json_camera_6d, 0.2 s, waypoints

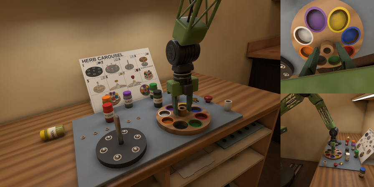R 172 75 611, 11 92 39, 94 -22 25, 51. Base. Camera 372, -11 -91 -39
{"arm": {"position": [0.172, 0.075, 0.611], "rotation": [-0.310, -0.338, 0.889, 0.945, -0.217, 0.246], "gripper": 0.051}, "base": [0.000, 0.000, 0.000]}

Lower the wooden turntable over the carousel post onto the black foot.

{"arm": {"position": [0.173, 0.077, 0.612], "rotation": [-0.310, -0.340, 0.888, 0.945, -0.217, 0.246], "gripper": 0.051}, "base": [0.000, 0.000, 0.000]}
